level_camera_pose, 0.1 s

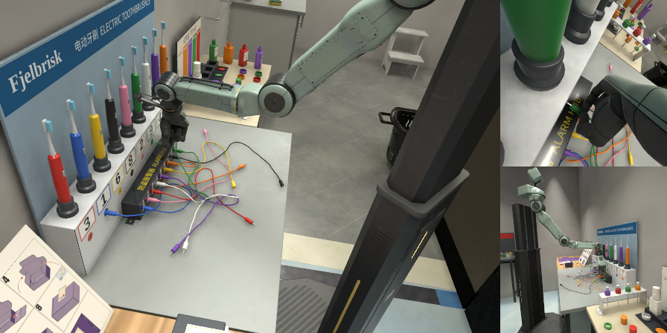R -207 755 1060, -10 94 -33, 21 34 92, 0, tips 23 48 128, 25 66 130, 8 54 76, -13 51 68. Base. Camera 844, 7 60 80, 99 -11 0
R448689515490594467521534592000t500500500i500500500m500500500r500500500 B500500500

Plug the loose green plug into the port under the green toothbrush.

R447689515490594467521534592000t502509495i501492495m500500501r500499500
